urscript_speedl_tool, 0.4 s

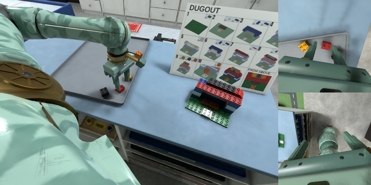R 360 148 -194, 0 100 0, 2 0 -100, 110. L -69 390 366, 1 100 1, -61 1 -79, 46. Base. Head 50 51. Camera 444, 0 78 63, 100 0 0

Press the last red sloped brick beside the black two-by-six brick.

speedl(in_tool([0.000, 0.000, 0.000, 0.00, 0.00, 0.00]), a=5) # right
rq_move(0) # right
speedl(in_tool([-0.023, 0.013, 0.009, 0.00, 0.00, 0.00]), a=5) # left
rq_move(147) # left
set_base([0.000, 0.000, 0.000])
set_head([0.00, 0.00])
